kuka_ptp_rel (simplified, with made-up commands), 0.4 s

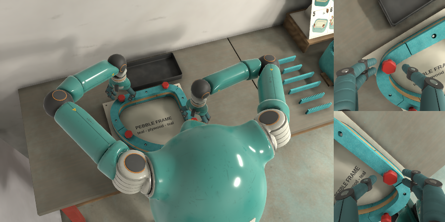R joints 75 48 -67 136 -102 95 56, 284 -98 96, 0 0 -100, -71 -70 0, 55, tips 0 -37 145, 12 36 147, -12 36 147. L joints 96 54 -90 95 -85 73 -65, 492 162 95, 0 0 -100, -56 -83 0, 55, tips 0 37 145, 12 -36 146, -12 -36 147. Torso joints 474. Base. Camera -313 289 1325, 47 -20 -86, -33 -94 4

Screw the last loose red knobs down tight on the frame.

R: PTP_REL {A1 3.91, A2 2.33, A3 2.83, A4 1.29, A5 6.17, A6 0.64, A7 0.42}
R: GRIP(56.2)
L: PTP_REL {A1 2.61, A2 2.57, A3 1.54, A4 2.07, A5 2.28, A6 2.89, A7 -0.13}
L: GRIP(55.8)
